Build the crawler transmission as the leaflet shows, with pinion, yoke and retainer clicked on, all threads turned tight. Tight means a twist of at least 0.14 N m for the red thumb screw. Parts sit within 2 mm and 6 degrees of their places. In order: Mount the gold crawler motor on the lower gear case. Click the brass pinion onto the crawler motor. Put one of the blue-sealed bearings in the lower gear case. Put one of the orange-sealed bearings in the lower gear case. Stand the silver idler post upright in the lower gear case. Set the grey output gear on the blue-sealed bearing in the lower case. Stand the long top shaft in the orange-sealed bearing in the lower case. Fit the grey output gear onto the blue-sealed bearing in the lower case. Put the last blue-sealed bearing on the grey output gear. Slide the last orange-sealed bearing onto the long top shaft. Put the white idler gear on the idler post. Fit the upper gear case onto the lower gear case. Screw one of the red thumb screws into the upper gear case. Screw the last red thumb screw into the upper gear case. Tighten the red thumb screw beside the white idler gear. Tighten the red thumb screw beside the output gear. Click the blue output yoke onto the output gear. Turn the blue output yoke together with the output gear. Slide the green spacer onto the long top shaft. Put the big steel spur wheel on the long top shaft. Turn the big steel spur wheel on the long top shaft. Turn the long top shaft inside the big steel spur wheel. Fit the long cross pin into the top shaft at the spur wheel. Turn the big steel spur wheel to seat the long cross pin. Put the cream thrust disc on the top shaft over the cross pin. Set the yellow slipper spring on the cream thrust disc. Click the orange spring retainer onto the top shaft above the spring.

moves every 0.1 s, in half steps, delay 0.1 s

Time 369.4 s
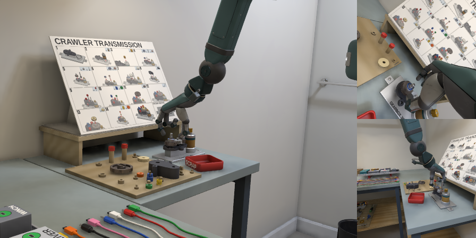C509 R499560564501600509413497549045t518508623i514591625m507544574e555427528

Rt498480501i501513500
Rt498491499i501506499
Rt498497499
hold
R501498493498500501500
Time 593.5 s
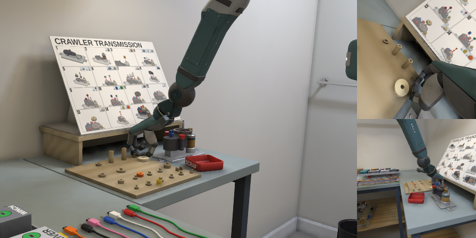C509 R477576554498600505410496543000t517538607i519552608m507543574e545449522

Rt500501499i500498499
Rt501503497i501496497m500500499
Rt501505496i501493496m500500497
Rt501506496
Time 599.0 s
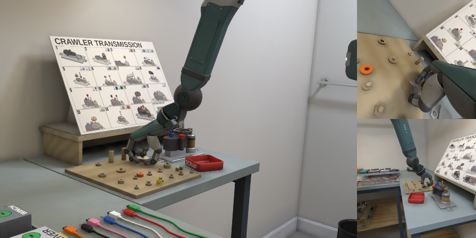C509 R480576534497600503407496535004t518533606i518561608m506543574e542444513

R500502500t500505500i500495500
hold
Ri501495500
Ri501495500
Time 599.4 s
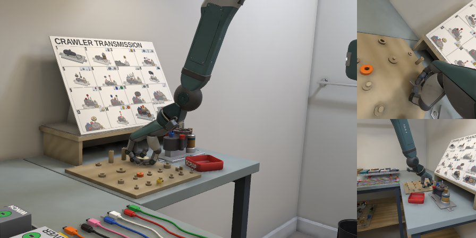C509 R479576534497600503407496535000t518537606i518557608m506543574e542444513

R500504500i501495500
Rt500501500i500495500
Rt500502500
Rt500504500
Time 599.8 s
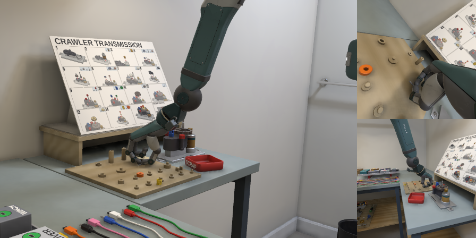C509 R479576534496600503407496535000t518538607i519552608m506543574e542444513

Rt500504500
Rt500500499i500499499
Rt501502498i501496498m500500499
Rt501505496i501494496m500500497
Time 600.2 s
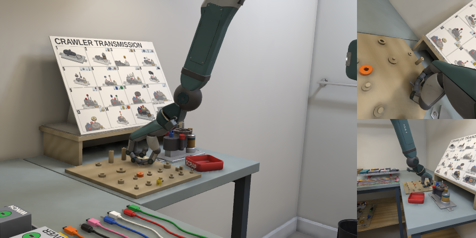C509 R479576534497600503407496535000t518539606i519553608m506543574e542444513

Ri501493496
R502504499m500500497
Ri501494497m500500497
R502496499m500500497
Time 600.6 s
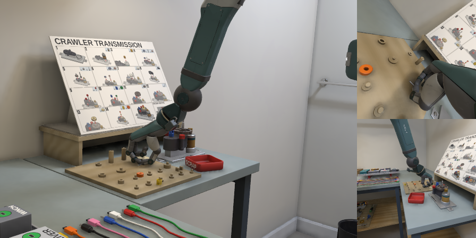C509 R479576534496600503407496535000t518539606i519552607m506543570e542444513

R502488499m500500497
R500480500
R501480502m500500497
R501486502
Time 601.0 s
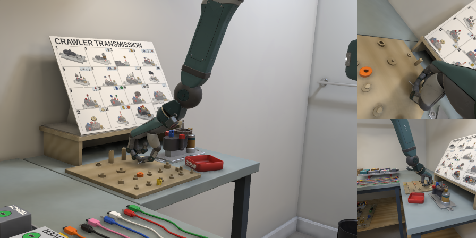C509 R479573534497600503407496535000t518539606i519552608m506544567e542441513

Rt500506497m500500497
hold
hold
R500480500m500501498
R500456500
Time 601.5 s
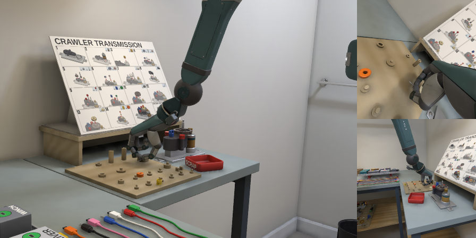C509 R480572534497600503407496535000t518539606i519552608m506544564e543439513

R500428500
R500410500
R502398504
R507398510499502498500
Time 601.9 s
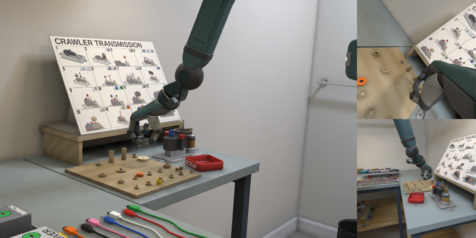C509 R479557534496600503407496535000t518539606i519552608m506545562e547424511

R521408530499508498500
R536424551499512498500t500505497
R551448570499516498500
R560470582498520496500
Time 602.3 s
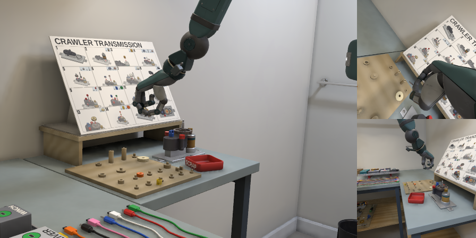C509 R485539541497600503409496541000t518539606i519552608m506545562e556411513

R563488589496522497500
R564496590499522498500
R566500589499522498500
R566504589499522498500
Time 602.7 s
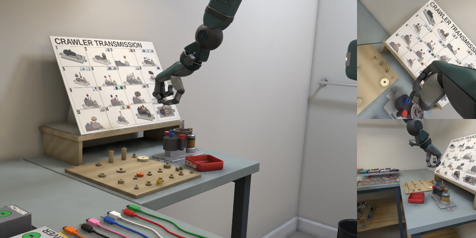C509 R498536558499600501416498554000t518539606i519552608m506545562e563409521

R564518586497522499500
R559536580497520499500
R544560560499514498500
R528572539500508500500
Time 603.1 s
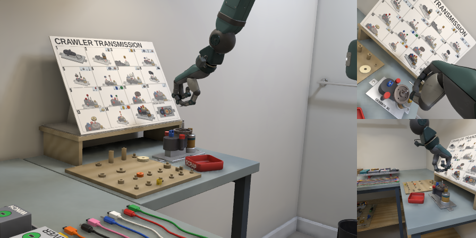C509 R510541575500600500425500567000t518539606i519552608m506545562e566414531

R514568517500504500500
R506552506
R504532503
R503520501
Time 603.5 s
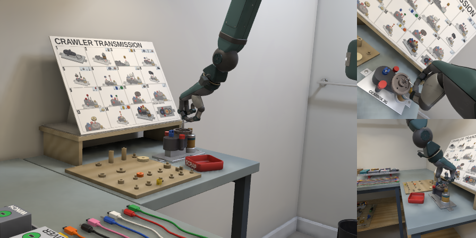C509 R512554578500600499427501569000t518539606i519552608m506545562e564422535

hold
hold
R500500500
hold
hold
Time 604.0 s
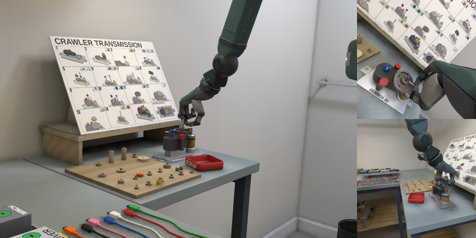C509 R513556578500600500427500569000t518539606i519552608m506545562e563423536

hold
R497504499
R497508499
R497510499
R499508498
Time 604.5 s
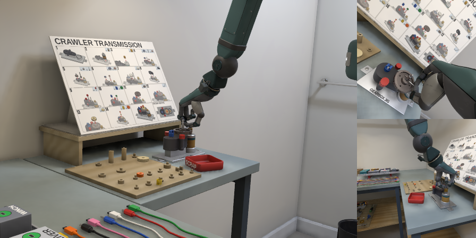C509 R512557578500600500427500569000t518539606i519552608m506545562e563425536

hold
hold
R500502500
hold
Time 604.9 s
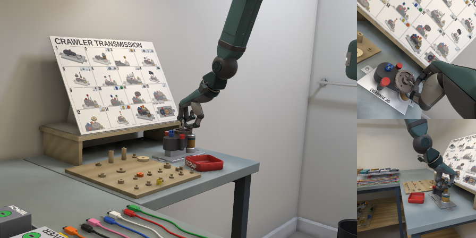C509 R512558578500600500427500569000t518539606i519552608m506545562e563425536

hold
hold
R499502498
R498502496500498500500
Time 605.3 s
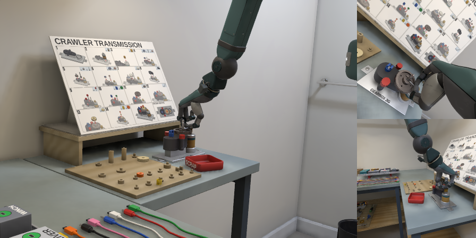C509 R512558577500600500427500568000t518539606i519552608m506545562e562425536

R498500496
R498500496
R496500497
hold
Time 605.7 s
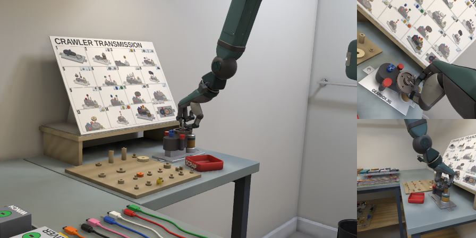C509 R511558577500600500427500568000t518539606i519552608m506545562e562425535

hold
R500502500
hold
hold
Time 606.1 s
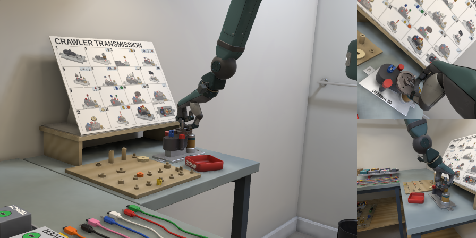C509 R511558577500600500427500568000t518539606i519552608m506545562e562425535

hold
R504500503
R506500506
hold
R500502504
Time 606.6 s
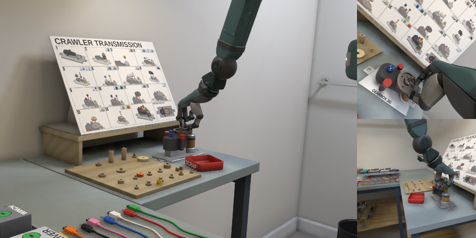C509 R512558577500600500427500568000t518539606i519552608m506545562e562425536

hold
R499500498
R498500496
R498500496
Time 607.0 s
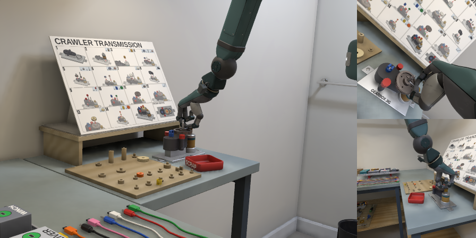C509 R511558577500600500427500568000t518539606i519552608m506545562e562425535

hold
hold
R500502500
hold
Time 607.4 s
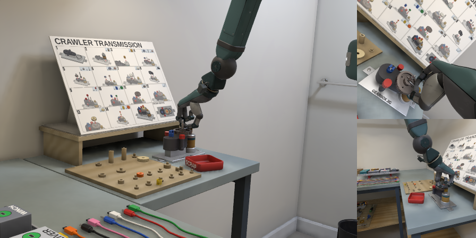C509 R511558577500600500427500568000t518539606i519552608m506545562e562425535

hold
hold
R503500501
R505500504
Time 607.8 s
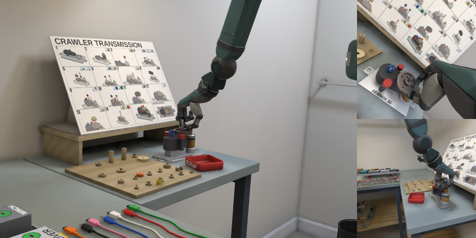C509 R511558577500600500427500568000t518539606i519552608m506545562e562425535

R507500505
R507502505500502500500
hold
R501500502
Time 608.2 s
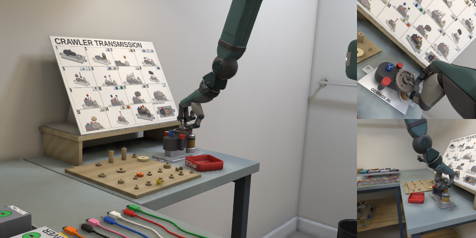C509 R512558577500600500427500569000t518539606i519552608m506545562e563425536

hold
hold
hold
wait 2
R496502502
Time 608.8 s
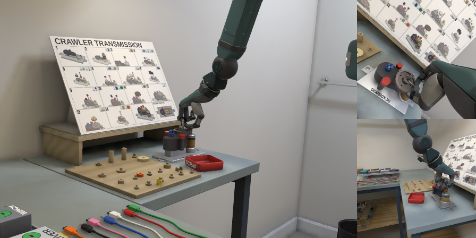C509 R512558577500600500427500569000t518539606i519552608m506545562e563425536

R494502501500498500500
R493500499
R496500497
R496500497
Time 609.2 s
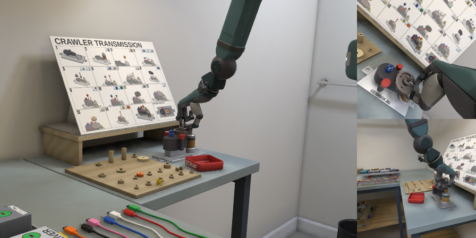C509 R511558577500600500427500568000t518539606i519552608m506545562e562425536

R498500496
hold
hold
R500502500
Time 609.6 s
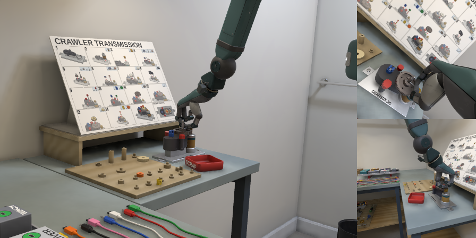C509 R511558577500600500427500568000t518539606i519552608m506545562e562425535

hold
hold
hold
R497500499500498500500
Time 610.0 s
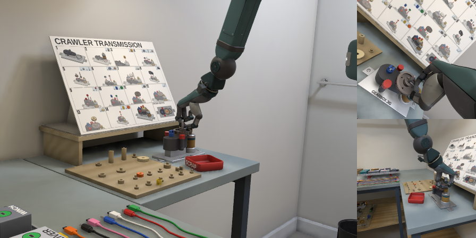C509 R511558577500600500427500568000t518539606i519552608m506545562e562425535

R495500498
R493500499
R495502498
hold
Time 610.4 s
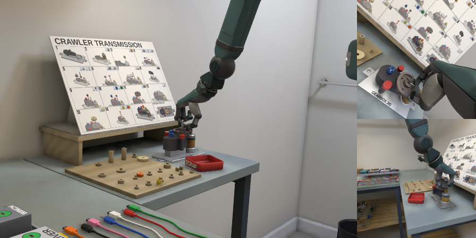C509 R510558577500600499426500567000t516539606i519552608m506545562e562425535

R497500499
hold
hold
hold
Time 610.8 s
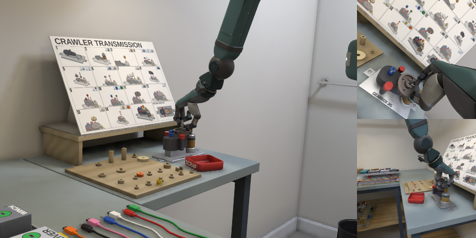C509 R509558576500600500426500567000t517539606i519552608m506545562e561426535

hold
hold
R501500502
Rt502504499i502494496
hold
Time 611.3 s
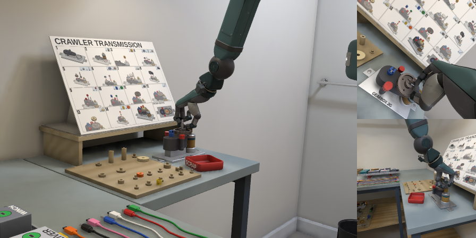C509 R509558577500600500426500567000t517539606i520552608m506545562e561426535

hold
hold
hold
Rt501502499i499497497
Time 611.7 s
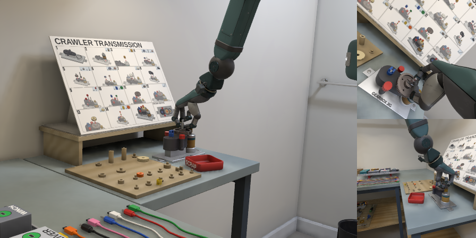C509 R509558577500600500426500567000t518539606i522551608m506545562e561426535

Rt499500500i499500500
Rt500498500i500502500
Rt500495500i501504500
Ri501508500m500499503
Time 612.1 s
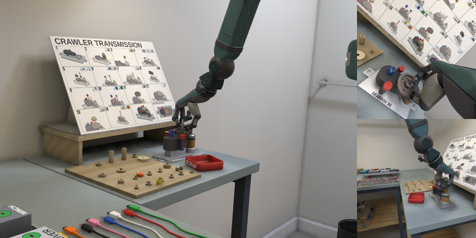C509 R510558577500600500426500567000t517537606i522553608m506545562e561426535

Rt500498500i499506500m500499506
Ri498504500
Ri497501500m500500506
R502500504m500500506
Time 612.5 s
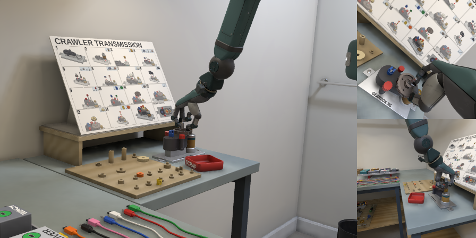C509 R510558577500600500426500567001t517535606i520559608m506543569e561426535

R506498506m500500505
R509498509500502500500i499500500
R509498513
R508500511500502500500m500500501
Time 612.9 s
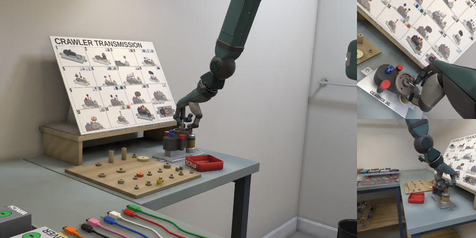C509 R511557578500600500427500568001t517535606i519559608m506543574e562425536

R504500507
hold
R501500502
hold
hold
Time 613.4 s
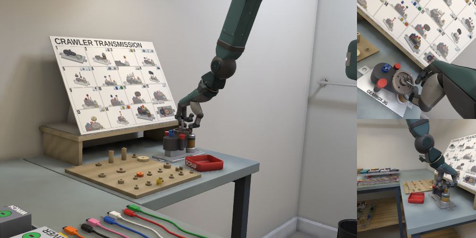C509 R512558579500600500427500569001t517535606i519559608m506543574e563425536

hold
Rt500504500i500495500
hold
Ri500495500
Rt500502500i500495500
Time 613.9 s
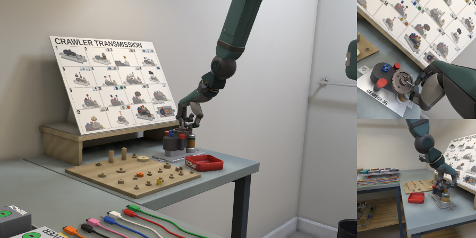C509 R512558579500600500427500569000t517538606i519555608m506543574e563425536

Rt500503500
Rt500503500i500497500
R499500498t500504500
R497500495t501502498i501497498m500500499
R495500491m500500497
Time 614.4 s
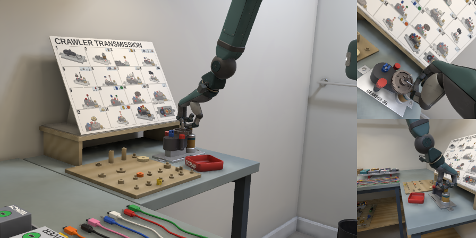C509 R511558579500600500427500569000t517541607i519552609m506543574e563425536

R494500492500498500500
R494500492t500502499m500500497
R496500493500498500500m500500497
R497500495
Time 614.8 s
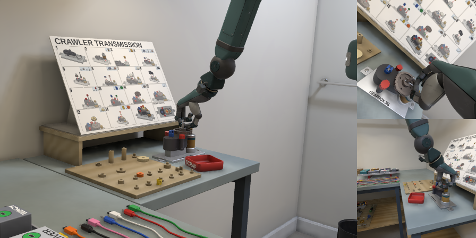C509 R510558578500600500426500568000t518540606i520551608m507543571e562425535

Rm500500498
R499500498
Rt500502499
hold
hold
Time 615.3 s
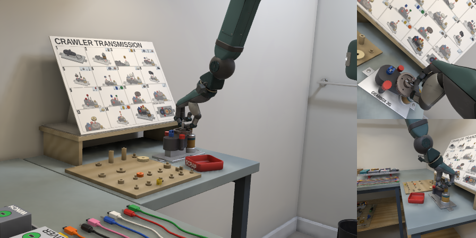C509 R510558577500600500426500567000t517540606i520551608m507543568e562425535

Rt500501499i500498499
R499500498
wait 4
Rt500500499i500500499
Rt500495501i499507500m500500502
Rt500490501i498513500m500499504
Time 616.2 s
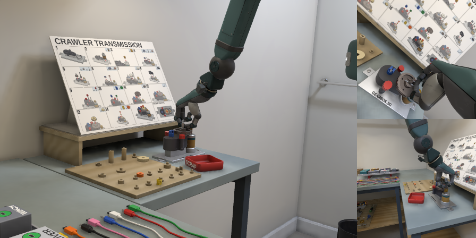C509 R510558577500600500426500567000t517539606i519552607m507543568e562425535

Rt500488501i498514501
Rt500492500m500500502
Rm500501502
Rm500501502
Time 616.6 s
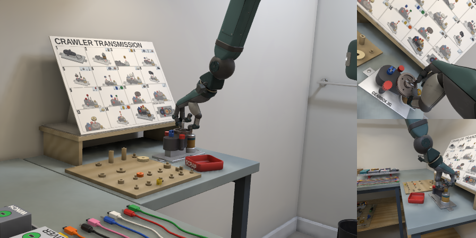C509 R510558577500600500426500567012t517528607i517566608m507543572e562425535

Ri500500499
R497498495504494498500
R491498487506486494500
R488498482508482494500
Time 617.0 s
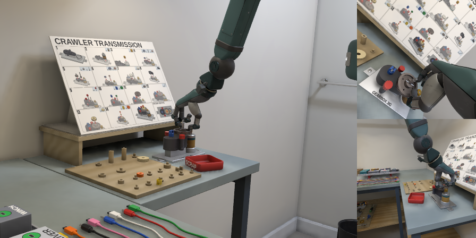C509 R509557576502600502423500564012t517527606i517566607m507543574e561425534

R487498480508482494500
R490498485507486496500
hold
hold
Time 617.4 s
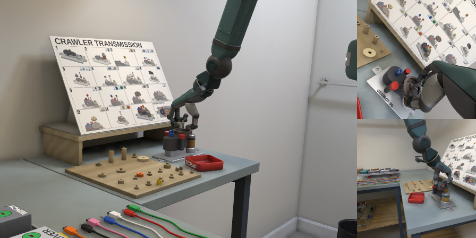C509 R507557573504600507417500556013t517527606i517566607m507543574e560425533

hold
hold
hold
R501500497
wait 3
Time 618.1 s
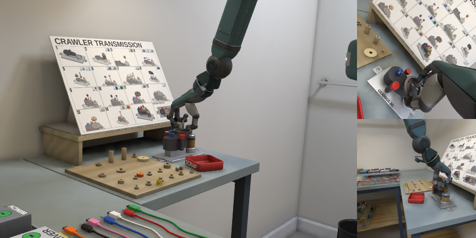C509 R507557573504600506417500556013t517527606i517566607m507543574e560425532

Rt500505500i500495500
hold
hold
Rt500497500i501495500
Rt500499499i500498499
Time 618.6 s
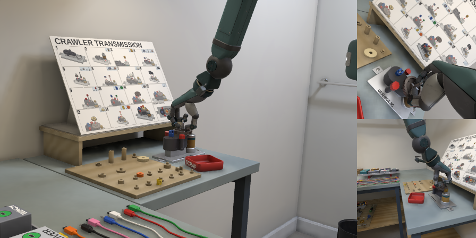C509 R507557573504600506417500556008t517530607i518562608m507543574e560425532

Rt501502498i501497498m500500498
Rt501506497i501497497m500500497
Ri501497498m500500497
R500500500496506502500t500506498i501494498m500500497
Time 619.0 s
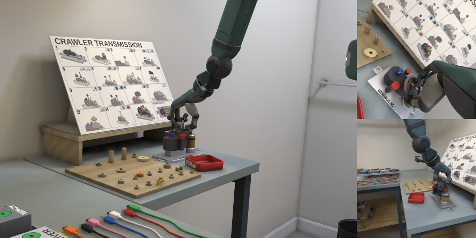C509 R507557573504600506417500556007t518531606i518563607m507544571e560425533

R501500502489518506500t500505498m500500497
R501500502485526510500m500500497
R501502502484530513500m500500497
R503502501485530515500
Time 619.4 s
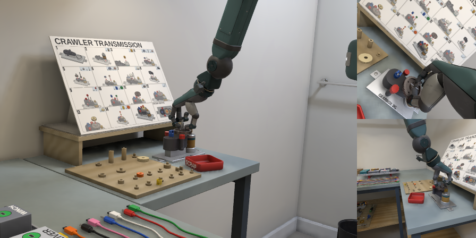C509 R507557573498600497427500568007t518531607i518562608m507544568e560425533

R503502501485530515500m500500497
R503502501486528517500
R503502501486528517500m500500497
R503502501487528518500
